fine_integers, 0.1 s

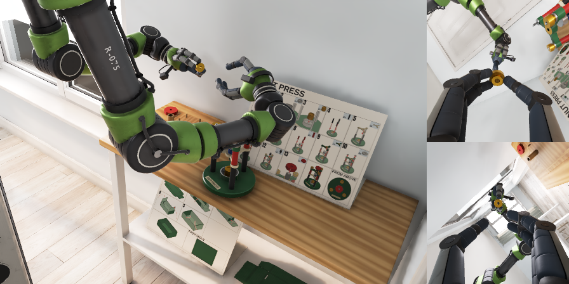R 537 33 353, -12 98 -15, -55 -19 -82, 31, tips 0 -24 146, 12 24 147, -12 23 147. L 523 166 331, 8 -98 15, 68 -6 -73, 17, tips 0 18 145, 12 -18 146, -12 -15 146. Base. Camera -32 -770 770, 47 69 -55, 85 -52 7
53702,3331,35326,-17000,4144,5330,3055,0,-2431,14557,1151,2350,14696,-1151,2318,14686,52284,16610,33118,5539,16352,-18516,1746,0,1805,14532,1151,-1767,14579,-1152,-1534,14556,0,0,0

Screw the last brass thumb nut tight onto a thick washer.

53228,6297,34885,-17019,4395,5127,3108,0,-2444,14590,1151,2385,14705,-1152,2352,14694,52250,16557,33130,5537,16352,-18519,254,0,405,14032,1151,-386,14061,-1151,-546,14178,3,1,-2
